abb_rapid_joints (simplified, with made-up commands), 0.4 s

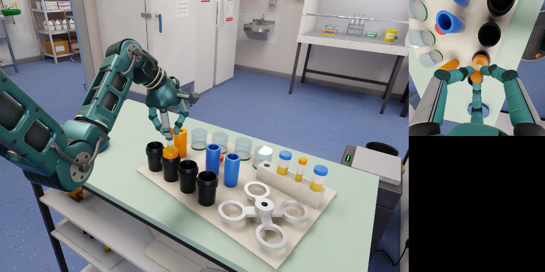R joints -7 23 105 -28 -87 -149, 563 -7 164, 14 -7 -99, -83 54 -15, 16, tips 0 -16 151, 14 8 152, -15 8 151. Torso joints 813. Base. Camera -14 -369 528, 80 36 -48, 42 -90 3
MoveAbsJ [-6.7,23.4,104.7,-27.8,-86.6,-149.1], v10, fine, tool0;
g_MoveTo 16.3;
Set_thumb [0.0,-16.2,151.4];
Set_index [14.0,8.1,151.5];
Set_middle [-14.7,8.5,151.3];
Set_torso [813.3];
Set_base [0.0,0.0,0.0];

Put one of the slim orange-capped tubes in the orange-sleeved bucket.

MoveAbsJ [-6.7,20.5,100.5,-28.2,-80.3,-145.8], v100, fine, tool0;
g_MoveTo 1.5;
Set_thumb [0.0,-11.7,149.4];
Set_index [8.5,4.1,149.0];
Set_middle [-9.2,4.5,148.8];
